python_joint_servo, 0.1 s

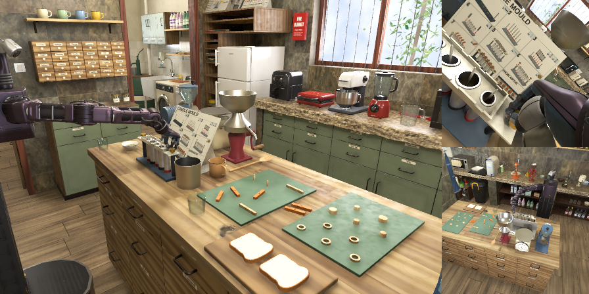R joints 92 53 -105 48 110 -44 -15, 632 -418 1047, 0 1 -100, 100 9 0, 0, tips 17 32 102, 20 37 104, 7 44 108, -8 34 48, -18 34 44. Torso joints 754. Base. Camera 1 -1659 1537, 56 76 -33, 80 -60 -1
arm.servo_j([1.598, 0.923, -1.828, 0.846, 1.915, -0.775, -0.270])
arm.gripper.move(0.000)
arm.move_thumb(0.017, 0.032, 0.102)
arm.move_index(0.020, 0.037, 0.104)
arm.move_middle(0.007, 0.044, 0.108)
arm.move_ring(-0.008, 0.034, 0.048)
arm.move_little(-0.018, 0.034, 0.044)
torso.move(0.754)
base.move(0.000, 0.000, 0.000)

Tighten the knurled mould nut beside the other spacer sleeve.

arm.servo_j([1.612, 0.947, -1.848, 0.867, 1.879, -0.760, -0.209])
arm.move_thumb(0.016, 0.046, 0.095)
arm.move_index(0.015, 0.028, 0.099)
arm.move_middle(0.003, 0.026, 0.097)
arm.move_ring(-0.008, 0.035, 0.047)
arm.move_little(-0.018, 0.034, 0.043)
